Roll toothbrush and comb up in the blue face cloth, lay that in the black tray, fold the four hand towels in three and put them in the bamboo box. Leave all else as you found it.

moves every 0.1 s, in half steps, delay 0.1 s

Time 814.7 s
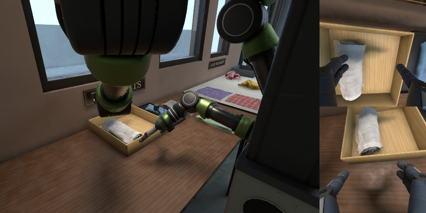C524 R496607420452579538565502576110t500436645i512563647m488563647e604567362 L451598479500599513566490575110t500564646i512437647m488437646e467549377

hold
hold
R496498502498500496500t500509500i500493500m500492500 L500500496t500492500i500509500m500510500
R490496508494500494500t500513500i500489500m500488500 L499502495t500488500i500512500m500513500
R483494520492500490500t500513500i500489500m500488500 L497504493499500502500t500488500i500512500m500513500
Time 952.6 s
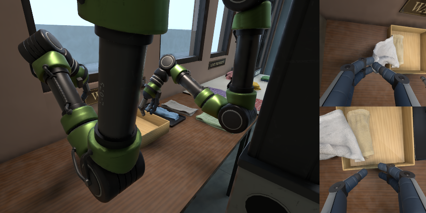C524 R489587437479597516565501576023t500479646i512520647m488520647e571563386 L429562395481593532568489572000t500507644i512495647m488495646e480562319

L515534444500500496500
L516538449500500496500
L514540453500502496500
L514538457499502495500
L514536462499502495500
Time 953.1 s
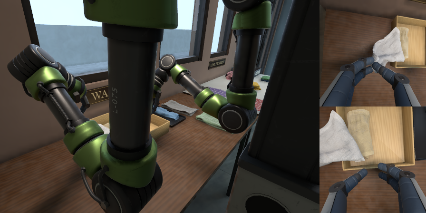C524 R489587437479597516565501576023t500479646i512520647m488520647e571563386 L432570383484593533568486572000t500507644i512495647m488495646e489563311

L512530465
L510526471499500497500
L507514481
hold
hold
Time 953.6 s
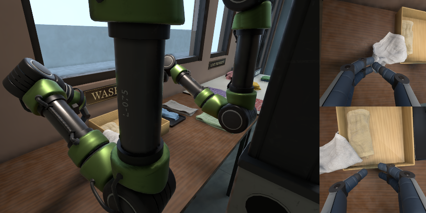C524 R489587437479597516565501576023t500479646i512520647m488520647e571563386 L434576377487594532568485572000t500507644i512495647m488495646e496563307

hold
hold
hold
hold
hold
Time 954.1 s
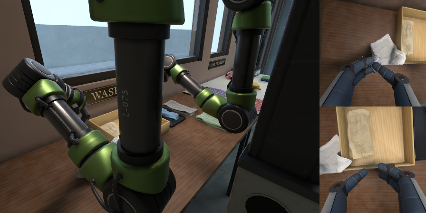C524 R489587437479597516565501576023t500479646i512520647m488520647e571563386 L434576377487594532568485572000t500507644i512495647m488495646e496563307

hold
hold
L503500499502500501500
hold
hold
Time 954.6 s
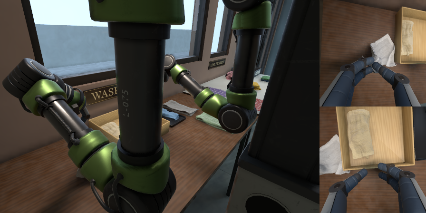C524 R489587437479597516565501576023t500479646i512520647m488520647e571563386 L434576377487594533568485572000t500507644i512495647m488495646e496563307

L501498498
hold
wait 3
L501500498
L500508500
L496518502499500497500
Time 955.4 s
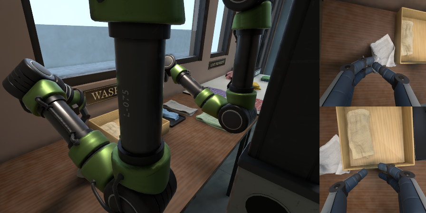C524 R489587437479597516565501576023t500479646i512520647m488520647e571563386 L434576377487594533568485571000t500507644i512495647m488495646e496563307

L492526502498500496500
L488532504498500496500
L485536510498500496500
L483538513499500495500
L480538518500502493500
